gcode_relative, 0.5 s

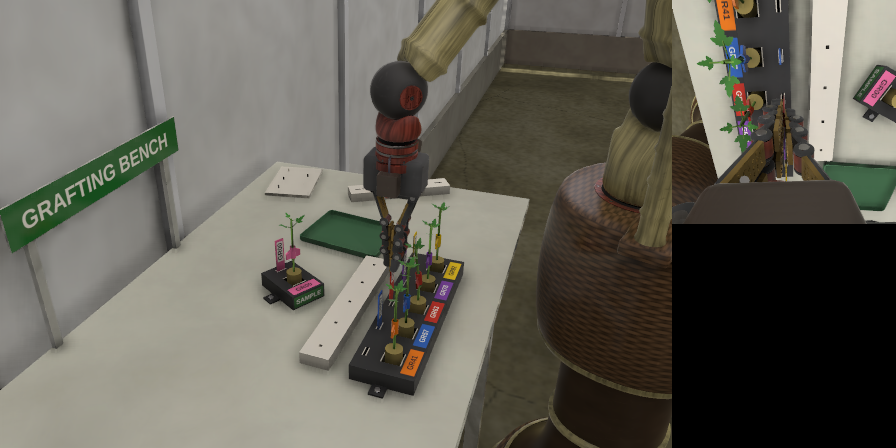R 293 463 122, 0 0 -100, 95 30 0, 1. Base. Camera -208 1210 669, 56 -68 -48, -77 -63 -1

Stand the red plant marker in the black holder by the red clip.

G91 G1 X-3.0 Y-1.7 Z-10.1 A0.0 B0.0 C0.0 S0.0
